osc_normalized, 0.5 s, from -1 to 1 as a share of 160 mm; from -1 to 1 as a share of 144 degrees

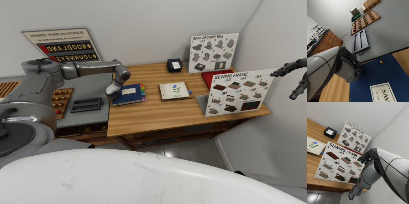R 490 -469 1251, -1 0 -100, 100 0 -1, 104, tips 9 -10 133, 25 112 135, 7 113 135, -11 113 131. L 520 366 931, -1 0 -100, 58 -82 -1, 0, tips 19 -51 127, 25 -55 132, 6 -49 122, -11 -44 67. Base. Head 9 57. Camera 125 6 1564, 53 9 -84, 16 -99 0

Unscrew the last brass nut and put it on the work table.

[-0.011, 0.004, 0.007, 0.000, 0.000, 0.000, -1.00, 0.000, 0.000, 0.000, 0.000, 0.000, 0.000, 0.000, 0.000, 0.000, 0.000, 0.000, 0.000, -0.009, -0.002, 0.018, -0.001, -0.004, -0.003, 1.00, -0.032, 0.186, 0.125, 0.021, -0.108, 0.058, 0.002, -0.076, 0.043, 0.000, -0.001, -0.001, 0.001, 0.001, 0.000, 0.000, 0.000]
